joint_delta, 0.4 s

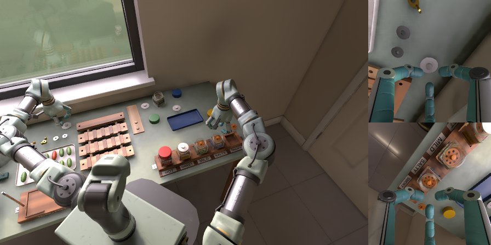R joints 105 6 -103 56 -107 108 131, 608 -40 139, 0 -1 -100, 47 88 -1, 25, tips 0 -21 132, 17 10 132, -18 10 132. L joints 105 92 -102 69 -127 108 49, 312 733 55, 4 4 -100, -29 96 3, 32, tips 0 28 133, 19 -11 133, -19 -11 133. Torso joints 261. Base. Camera -30 -196 929, 57 31 -76, 49 -87 1

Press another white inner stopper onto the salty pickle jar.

Rt500501500i500500500m500500500 L500500500500500500500493t500494500i498502499m502501499 B500500500
